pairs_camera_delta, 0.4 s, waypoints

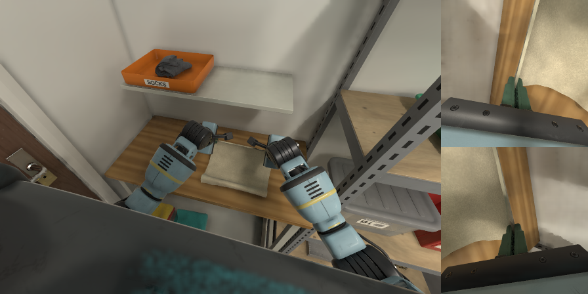R 189 17 699, 7 1 100, 19 -98 -1, 3. L -24 -29 734, 23 3 97, -20 98 1, 3. Base. Head 15 47. Camera 1443, 0 -68 -73

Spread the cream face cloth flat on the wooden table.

R: position x=+9 y=-8 z=+40 rotation rx=+0.1 ry=+0.0 rz=+0.0 grip=+1 | L: position x=+9 y=-9 z=+40 grip=+1 | base forward=+0 left=+0 turn_left=+0.0
